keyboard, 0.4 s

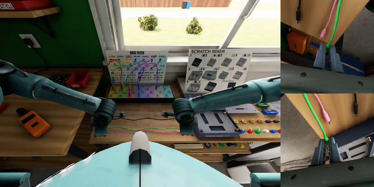R 239 474 211, 43 90 5, 17 -14 98, 9. L -209 474 207, -43 90 5, 17 14 -97, 9. Base. Head 0 46. Camera 559, 0 72 70, 100 0 0

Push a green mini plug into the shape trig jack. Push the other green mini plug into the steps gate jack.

R> a6 r10 w16 i8 e8 j11 x9 L> d5 r10 w17 i8 q8 l11 x9
